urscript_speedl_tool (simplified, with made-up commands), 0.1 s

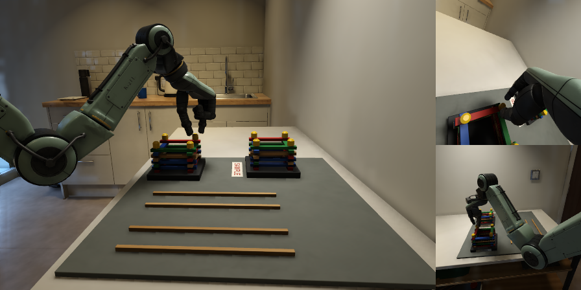R -67 159 769, 0 100 0, 74 0 67, 12, tips 19 35 149, 22 78 152, 8 53 87, -13 49 77. Base. Camera 284, 0 26 96, 100 2 0

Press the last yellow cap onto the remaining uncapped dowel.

speedl(in_tool([0.000, 0.000, 0.000, 0.00, 0.00, 0.00]), a=5)
rq_move(182)
set_thumb([-0.003, -0.023, 0.003])
set_index([-0.010, 0.011, -0.005])
set_middle([0.000, 0.000, 0.000])
set_ring([0.000, 0.000, 0.000])
set_base([0.000, 0.000, 0.00])
